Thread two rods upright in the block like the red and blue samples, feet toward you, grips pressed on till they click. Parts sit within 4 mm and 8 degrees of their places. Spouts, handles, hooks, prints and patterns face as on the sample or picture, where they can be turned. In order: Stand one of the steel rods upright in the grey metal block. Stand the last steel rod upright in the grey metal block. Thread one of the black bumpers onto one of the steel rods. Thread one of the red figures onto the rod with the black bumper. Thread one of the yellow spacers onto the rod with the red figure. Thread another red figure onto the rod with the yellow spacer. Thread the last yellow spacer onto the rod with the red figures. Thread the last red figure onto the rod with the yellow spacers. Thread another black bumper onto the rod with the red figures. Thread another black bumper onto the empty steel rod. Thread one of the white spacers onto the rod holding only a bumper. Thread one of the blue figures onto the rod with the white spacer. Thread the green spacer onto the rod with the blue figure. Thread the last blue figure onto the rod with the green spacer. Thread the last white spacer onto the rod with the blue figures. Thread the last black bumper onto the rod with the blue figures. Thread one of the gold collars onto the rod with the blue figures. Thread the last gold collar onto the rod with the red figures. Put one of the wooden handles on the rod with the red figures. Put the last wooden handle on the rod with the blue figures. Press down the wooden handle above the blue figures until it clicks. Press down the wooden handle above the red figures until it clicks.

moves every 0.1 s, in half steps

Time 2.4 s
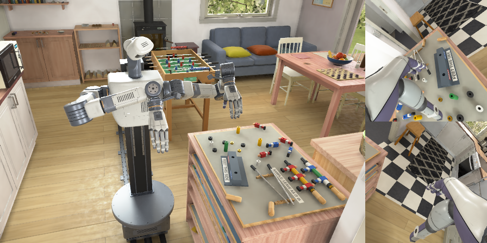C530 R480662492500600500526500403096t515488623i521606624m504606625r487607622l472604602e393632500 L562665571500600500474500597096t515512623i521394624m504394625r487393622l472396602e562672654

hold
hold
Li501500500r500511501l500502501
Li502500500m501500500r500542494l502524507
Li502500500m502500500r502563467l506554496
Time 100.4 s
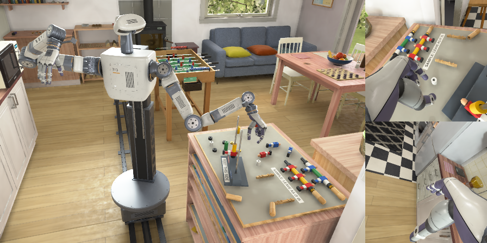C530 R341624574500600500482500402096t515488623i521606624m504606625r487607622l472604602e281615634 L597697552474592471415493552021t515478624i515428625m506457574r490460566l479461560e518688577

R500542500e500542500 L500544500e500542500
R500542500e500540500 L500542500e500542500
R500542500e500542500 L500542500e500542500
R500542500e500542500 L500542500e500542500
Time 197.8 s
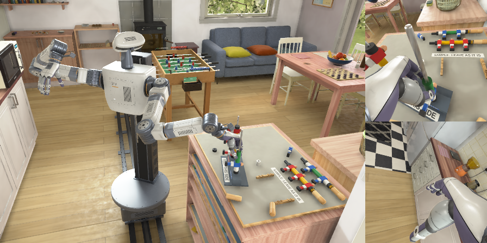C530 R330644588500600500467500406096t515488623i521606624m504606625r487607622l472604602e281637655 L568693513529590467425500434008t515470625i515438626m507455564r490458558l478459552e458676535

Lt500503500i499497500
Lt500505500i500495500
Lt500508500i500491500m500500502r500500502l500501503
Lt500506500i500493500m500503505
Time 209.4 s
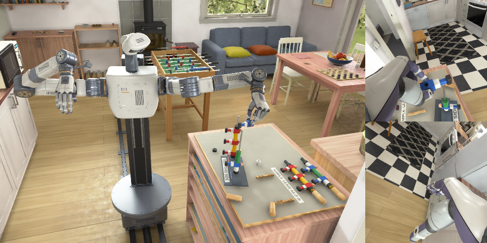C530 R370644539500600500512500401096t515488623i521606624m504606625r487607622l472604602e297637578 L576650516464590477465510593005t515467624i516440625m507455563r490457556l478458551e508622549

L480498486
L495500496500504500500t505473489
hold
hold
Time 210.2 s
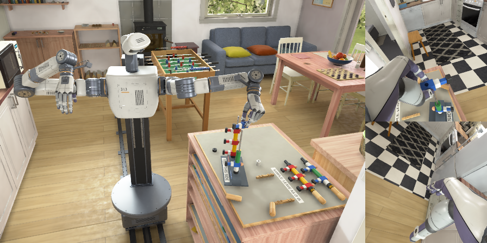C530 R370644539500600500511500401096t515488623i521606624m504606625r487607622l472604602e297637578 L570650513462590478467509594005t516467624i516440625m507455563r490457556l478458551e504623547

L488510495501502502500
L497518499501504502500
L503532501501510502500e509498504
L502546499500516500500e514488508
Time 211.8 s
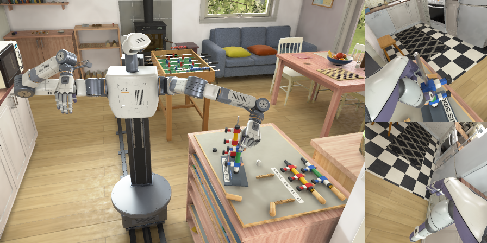C530 R371644539500600500512500401096t515488623i521606624m504606625r487607622l472604602e297637578 L568682512456590493502508600014t515473624i515433625m507456564r490458557l478459552e516624551

Lt500504500i500497500m500502508r500502507l501502506
Lm500500506
Lm500500506r500500503l500500503
Lm500500502r500500502l500500502
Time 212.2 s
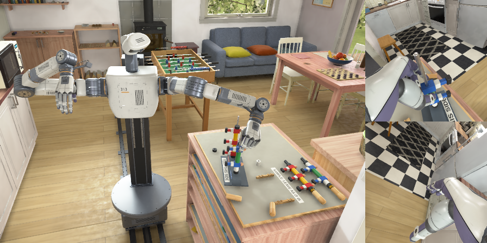C530 R371644539500600500512500401096t515488623i521606624m504606625r487607622l472604602e297637578 L568682512456590493502508600019t515477624i515430625m507457572r490459563l479461557e516624551

Lt500499500m500500502r500500502
hold
L503498501r500500501l501500501
L524496505
L549496509500496500500t500503500i500497500
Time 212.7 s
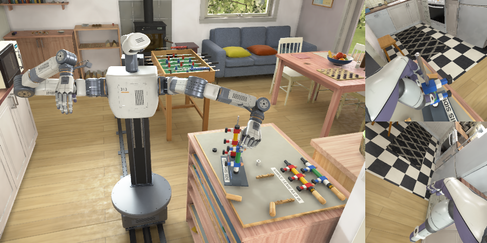C530 R370644539500600500512500401096t515488623i521606624m504606625r487607622l472604602e297637578 L570681513456590493502508600018t515476624i515430625m507457574r490459566l479461559e518624552

L576502516501490502500
L592512523501486502500
L593530537499480503500e575526538
L586544545499476503500
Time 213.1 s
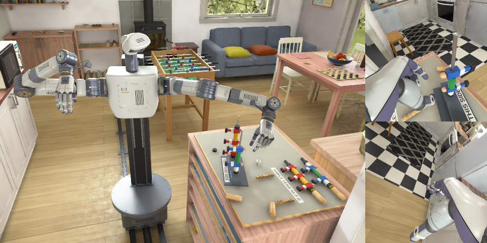C530 R371644539500600500512500401096t515488623i521606624m504606625r487607622l472604602e297637578 L588684518456589490492508599022t515479624i515427625m507457574r490459566l479461559e532629558

L573556555502478503500
L563564561505482501500
L555570563508484498500
L551572565510486497500
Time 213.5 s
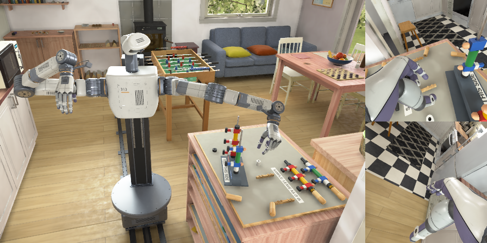C530 R371644539500600500512500401096t515488623i521606624m504606625r487607622l472604602e297637578 L602697530457589486477504597022t515479624i515427625m507457574r490459566l479461559e543638564

L542572561511488498500e530538524
L533572553511488498500e525536520
L517560534509490499500e512530509
L505546516506494499500
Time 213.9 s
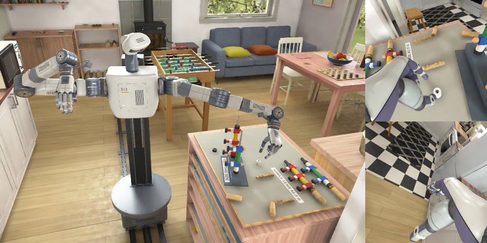C530 R371644539500600500512500401096t515488623i521606624m504606625r487607622l472604602e297637578 L609712541458590489469497595022t515479624i515427625m507457574r490459566l479461559e548646569

L498524504
hold
L500500500500498500500
L500500500
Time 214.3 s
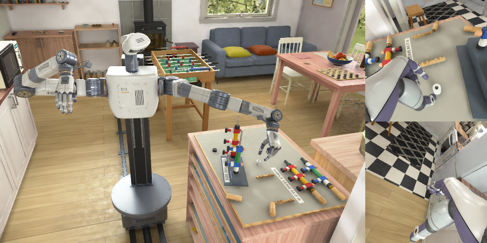C530 R370644539500600500512500401096t515488623i521606624m504606625r487607622l472604602e297637578 L609715542459590490468496595022t515479624i515427625m507457574r490459566l479461559e548647568

hold
hold
hold
L494512497
L487526494
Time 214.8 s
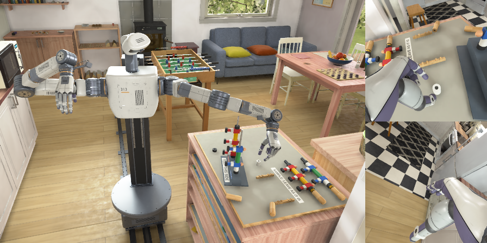C530 R371644539500600500512500401096t515488623i521606624m504606625r487607622l472604602e297637578 L609715542459590490467496594022t515479624i515427625m507457574r490459566l479461559e548647568

L484532493
L485532495
L487528498
L490522499
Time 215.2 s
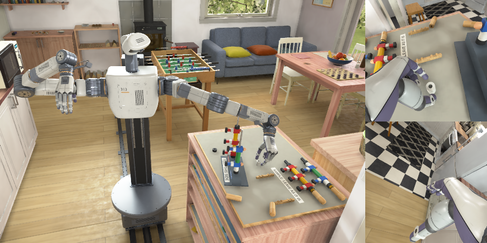C530 R371644539500600500512500401096t515488623i521606624m504606625r487607622l472604602e297637578 L606723540459590490468496594022t515479624i515427625m507457574r490459566l479461559e546651566

L495512499
hold
hold
Lt500493500i500506500
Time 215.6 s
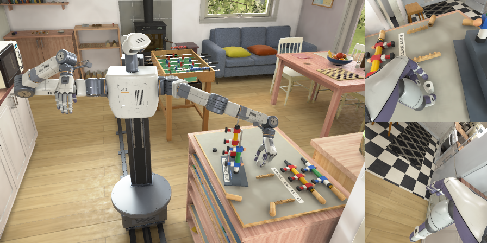C530 R371644539500600500512500401096t515488623i521606624m504606625r487607622l472604602e297637578 L605724540459590490468496595022t515479624i515427625m507457574r490459566l479461559e545651565

Lt500487500i500512500
Lt500488500i500512500
Lt500498499i500503499
Lt501495498i501506498m500500498r500500498l500500498
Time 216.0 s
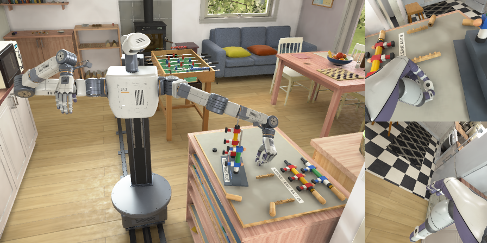C530 R371644539500600500512500401096t515488623i521606624m504606625r487607622l472604602e297637578 L605724540459590490468496595008t515470624i515437625m507457574r490459566l479461559e545651565

Lt501494498m500500497r500500497
Lt500494499m500500497l500500497
Lm500500497r500500497
Lt500494499m500500497r500500497l501499498
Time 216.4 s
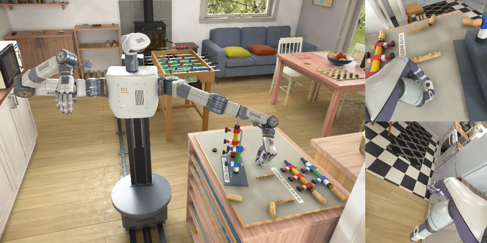C530 R371644539500600500512500401096t515488623i521606624m504606625r487607622l472604602e297637578 L605724540459590490468496594007t515469624i516437625m507457570r490460562l479461556e545651565

Li500506499m500500497r500500497l501499498
Lm500500497r500500497l500499498
L500498500
L500482500500496500500t500493498i501507498m500499498r500499498l500499498
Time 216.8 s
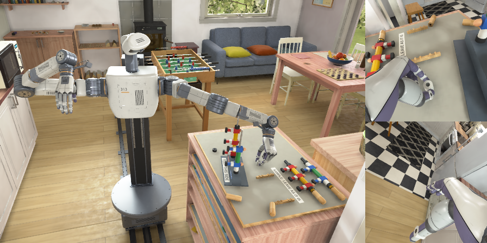C530 R371644539500600500512500401096t515488623i521606624m504606625r487607622l472604602e297637578 L605724540459590489467496594007t515469624i515438626m507457566r490459559l479460554e545651565

L502464503500490500500
L511442519501480502500e491450496
L521426536503474505500
L528418548504472507500m500500499r499499499
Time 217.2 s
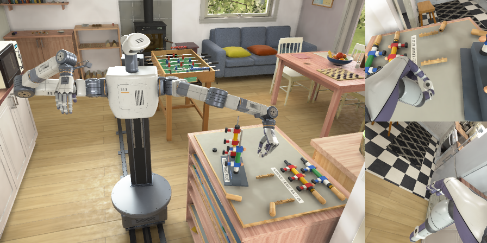C530 R370644539500600500512500401096t515488623i521606624m504606625r487607622l472604602e297637578 L608711545459590484453494588007t515469624i515438625m507456565r490459558l479459552e544643565

L531416554504474507500
L532422551504478507500
L529430546504480507500
L523444535502484503500e508468518
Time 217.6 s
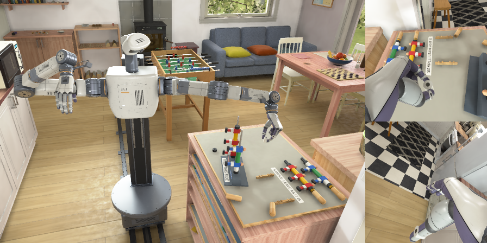C530 R371644539500600500512500401096t515488623i521606624m504606625r487607622l472604602e297637578 L614694555458588480440489579007t515468624i515438625m507456565r490458557l479459552e545634568

L514460524501490502500
L507480512501494502500
hold
hold
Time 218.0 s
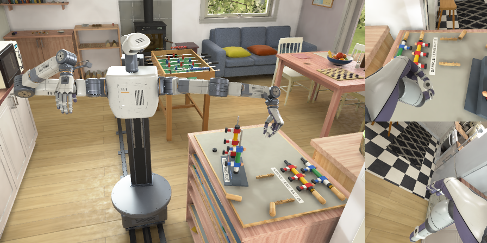C530 R371644539500600500512500401096t515488623i521606624m504606625r487607622l472604602e297637578 L616691558458588478437488576007t515468624i515438625m507456565r490458557l479459552e546631570

hold
B499500499
B497499490
B492498474
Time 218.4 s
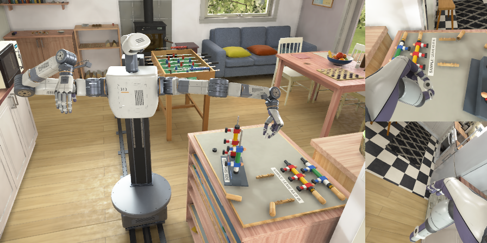C530 R368644541500600500509500400096t515488623i521606624m504606625r487607622l472604602e296637580 L614691555457588479438488578007t515468624i515438625m507456565r490458557l479459552e545631569

B485498457
B481497445
B479496438
B479495437
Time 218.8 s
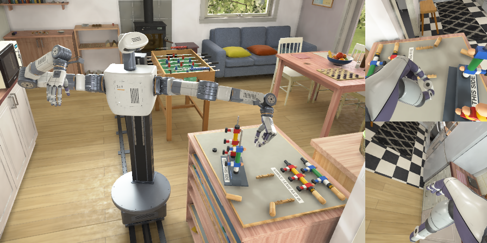C530 R350644561500600500492500400096t515488623i521606624m504606625r487607622l472604602e287637609 L595691532454588487453488587007t515468624i515438625m507456565r490458557l479459552e531631559

B482494444
B487495458
B492497474
hold
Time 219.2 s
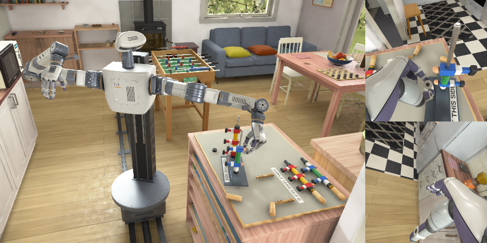C530 R340644576500600500481500402096t515488623i521606624m504606625r487607622l472604602e282637635 L579690519453588492463489592007t515468624i515438625m507456565r490458557l479459552e517631552

hold
hold
hold
hold
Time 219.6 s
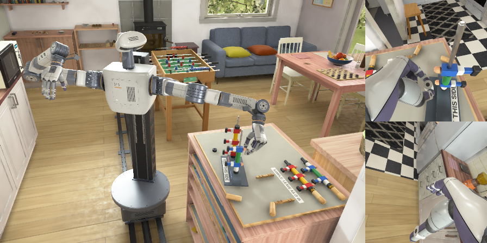C530 R341644575500600500481500402096t515488623i521606624m504606625r487607622l472604602e282637634 L580691519453588492462488592007t515468624i515438625m507456565r490458557l479459552e517631552

hold
hold
hold
L507484505501496502500
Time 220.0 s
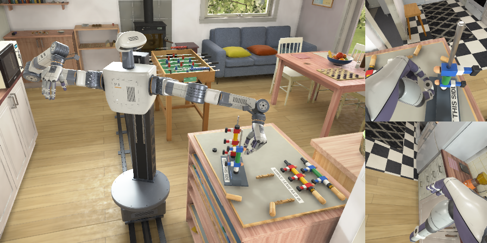C530 R340644575500600500481500402096t515488623i521606624m504606625r487607622l472604602e282637634 L580691519453588492462488592007t515468624i515438625m507456565r490458557l479459552e517631552

L515462514501490502500
L519438521501484502500
L517422522501478502500
L508410514499476498500
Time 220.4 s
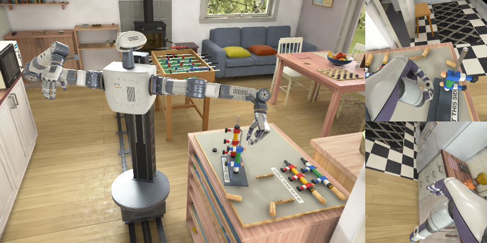C530 R340644575500600500481500402096t515488623i521606624m504606625r487607622l472604602e282637634 L584676523454588486451487586007t515468624i515438625m507456565r490458557l479459552e517626553

L498406504498476497500e463450500
L482406492499476494500e446450494
L469412483497476490500e431456489
L461424476497478490500e422470485
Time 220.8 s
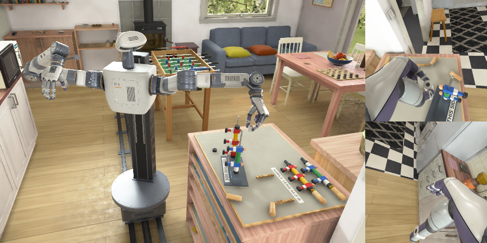C530 R340644575500600500481500402096t515488623i521606624m504606625r487607622l472604602e282637634 L580657521462589476435493576007t515468624i515438625m507456565r490458557l479459552e506615552

L458436471497480490500
L467460475499482494500
L478482482501486497500
L491496492
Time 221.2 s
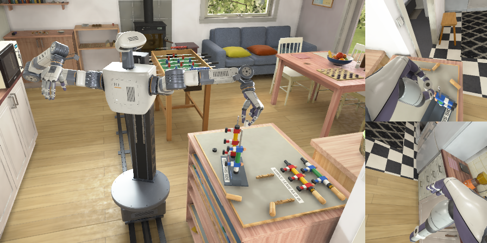C530 R340644575500600500481500402096t515488623i521606624m504606625r487607622l472604602e282637634 L573649516469591472426496568007t515468624i515438625m507456565r490458557l479459552e492613549

L498500497
L500502500
hold
L497500499
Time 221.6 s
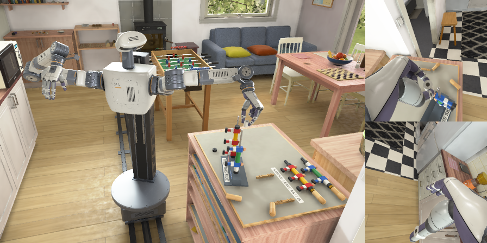C530 R340644575500600500481500402096t515488623i521606624m504606625r487607622l472604602e282637634 L573650516469591472427496568007t515468624i515438625m507456565r490458557l479459552e492614549

L491504492497500499500
L483506487
L478508485496500498500
L479508487
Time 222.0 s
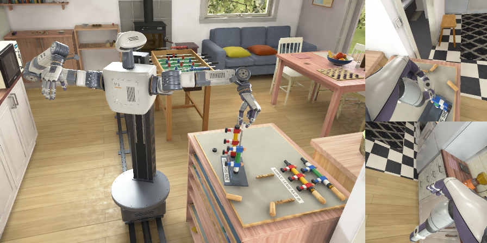C530 R340644575500600500481500402096t515488623i521606624m504606625r487607622l472604602e282637634 L570651513470590470426498568007t515468624i515438625m507456565r490458557l479459552e488614548

L489512493497498499500
L496516498498494501500
L500524500500492500500
L500534500500490500500
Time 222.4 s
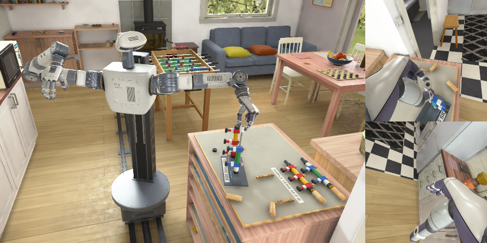C530 R340644575500600500481500402096t515488623i521606624m504606625r487607622l472604602e282637634 L569655512471590468423499564007t515468624i515438625m507456565r490458557l479459552e485616546

L498554501500482500500
L498570501500476500500e469536483
L498576501502476499500e469538483
L498570501502478499500
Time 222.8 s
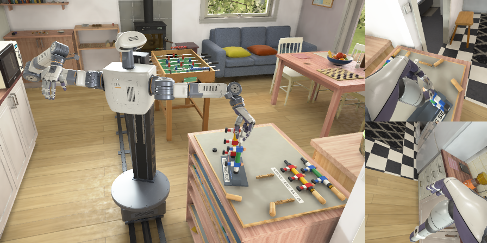C530 R340644575500600500481500402096t515488623i521606624m504606625r487607622l472604602e282637634 L568668512476590464415499553007t515468624i515438625m507456565r490458557l479459552e480624543

L499552503500482500500
L498534501500488500500t500495499i501505499
L500516500t500498500i500502500
Lt500501500i500499500
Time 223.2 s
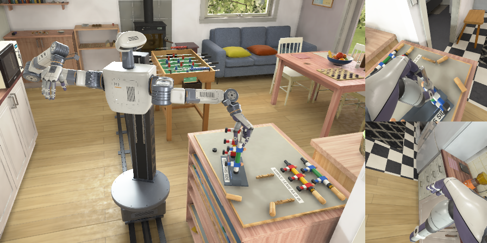C530 R340644575500600500481500402096t515488623i521606624m504606625r487607622l472604602e282637634 L568676513480590462410499544008t515469624i515437626m507456565r490458557l479459552e476629541

Lt500503500i500497500
Lt500505500i500495500
Lt500509500i500492500m500501503r500501504l500502502
Lt500506500m500502504l501502503
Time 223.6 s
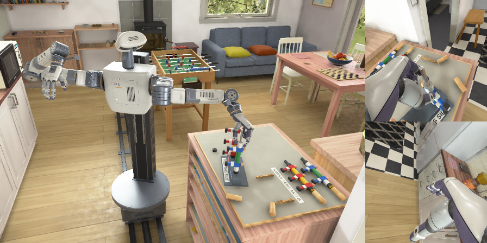C530 R340644575500600500481500402096t515488623i521606624m504606625r487607622l472604602e282637634 L569676513480590462411499545018t515476624i515430626m507456566r490459559l478460554e477629541

Lm499500506l501502503
Li500499500m499500506r500500502l501501503
Lm500499505r500500502l500500502
Lm500500502r500500502l500500502
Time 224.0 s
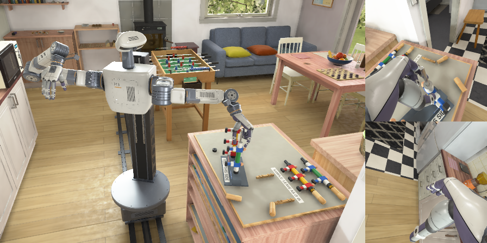C530 R340644575500600500481500402096t515488623i521606624m504606625r487607622l472604602e282637634 L569676513480590462411499545021t515478624i515428626m506457573r490459563l479461557e477629541

Lm500500501r500500502l500500502
Lm500500501r500500502
Lr500500502l500500502
hold
L502498503r500501501
L511488519
L523480540t500504500i500497500
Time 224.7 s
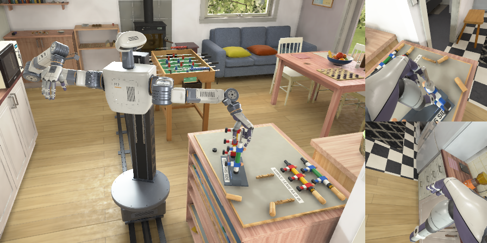C530 R340644575500600500481500402096t515488623i521606624m504606625r487607622l472604602e282637634 L569675514480590462411499545021t515478624i515428626m506457574r490460566l478461560e478628541

L546480556500504496500
L569486567499506491500
L585506567498506489500e588492516
L586526561498506489500
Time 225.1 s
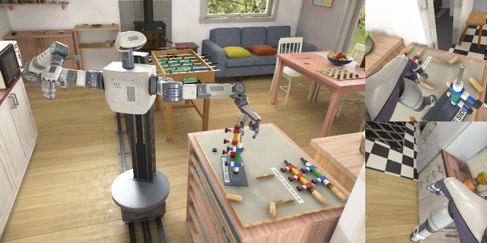C530 R340644575500600500481500402096t515488623i521606624m504606625r487607622l472604602e282637634 L583673527483591462412503548026t515481624i515425626m506457574r490460566l478461560e491626543

L564546567499508491500
L533558578499508491500
L494564582500508493500
L463564577501510497500
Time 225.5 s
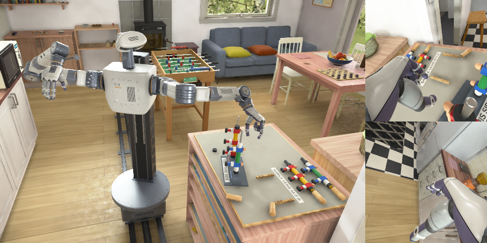C530 R341644575500600500481500402096t515488623i521606624m504606625r487607622l472604602e282637634 L591684543487592463416509553026t515482624i515425626m506457574r490460566l478461560e504630546

L443562572503510501500e506512499
L433560569504508502500e502506499
L429558564502508503500e500512496
L425556562503508505500e502516496
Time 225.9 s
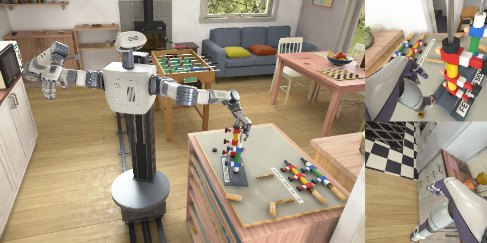C530 R340644575500600500481500402096t515488623i521606624m504606625r487607622l472604602e282637634 L577697558484592465419508558026t515482624i515425626m506457574r490460566l478461560e505632546

L421554559503508505500
L422554557503508505500
L424556553503510505500
L432554546504510502500
